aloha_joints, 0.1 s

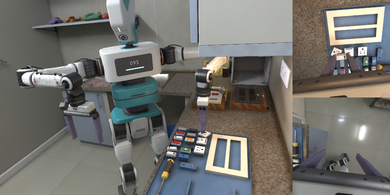R joints 108 63 -102 111 99 -91 -95, 420 -301 177, 0 0 -100, -61 -79 -1, 128. L joints 96 56 -103 112 90 -80 -69, 428 253 95, 1 -1 -100, 83 -56 1, 44. Torso joints 380. Base. Camera 1238 -209 666, -90 21 -39, 27 96 -11
[1.679, 0.975, -1.803, 1.947, 1.569, -1.404, -1.197, 0.34, 1.879, 1.102, -1.778, 1.940, 1.724, -1.580, -1.656, 1.00, 0.380, 0.000, 0.000, 0.000]

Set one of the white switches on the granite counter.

[1.682, 1.182, -1.808, 2.061, 1.544, -1.431, -1.288, 0.26, 1.878, 1.102, -1.778, 1.940, 1.723, -1.580, -1.655, 1.00, 0.380, 0.000, 0.000, 0.000]
